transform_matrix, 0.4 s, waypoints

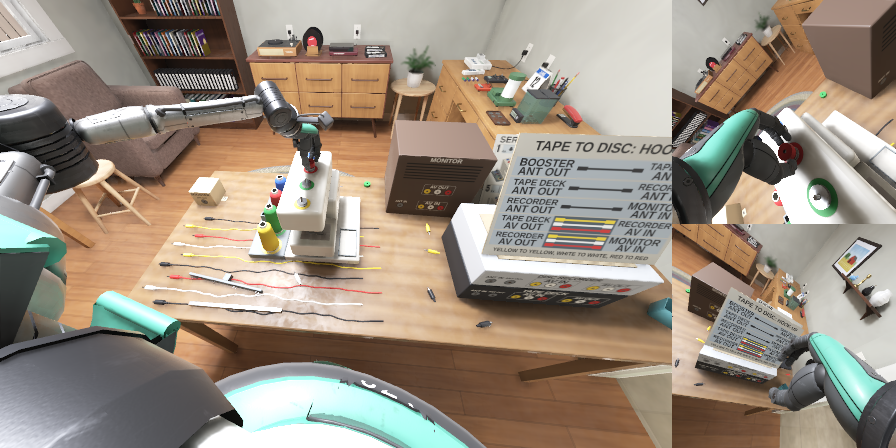R 314 -398 544, 14 -1 -99, 99 0 14, 44, tips 16 17 125, 24 76 125, 6 76 125, -10 40 66, -21 39 59. L 582 289 262, -1 1 -100, -100 -3 1, 30, tips 15 -24 124, 24 -69 125, 6 -69 125, -10 -40 65, -22 -40 57. Base. Head 20 48. Camera 93 27 643, 59 23 -77, 34 -94 -2
right matrix: -0.003 0.990 0.140 0.314 1.000 0.004 -0.005 -0.398 -0.006 0.140 -0.990 0.544; gripper: 0.044; thumb: 0.016 0.017 0.125; index: 0.024 0.076 0.125; middle: 0.006 0.076 0.125; ring: -0.010 0.040 0.066; little: -0.021 0.039 0.059
left matrix: 0.026 -1.000 -0.007 0.582 -1.000 -0.026 0.007 0.289 -0.007 0.007 -1.000 0.262; gripper: 0.030; thumb: 0.015 -0.024 0.124; index: 0.024 -0.069 0.125; middle: 0.006 -0.069 0.125; ring: -0.010 -0.040 0.065; little: -0.022 -0.040 0.057
base: 0.000 0.000 0.000
head: 0.349 0.838

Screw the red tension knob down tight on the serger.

right matrix: -0.004 0.990 0.140 0.314 1.000 0.004 -0.005 -0.398 -0.005 0.140 -0.990 0.544; ring: -0.010 0.041 0.065
left matrix: 0.790 -0.613 -0.004 0.585 -0.613 -0.790 0.008 0.291 -0.008 -0.004 -1.000 0.262; gripper: 0.029; thumb: 0.015 -0.025 0.124; middle: 0.006 -0.068 0.125; ring: -0.010 -0.040 0.066; little: -0.022 -0.040 0.059
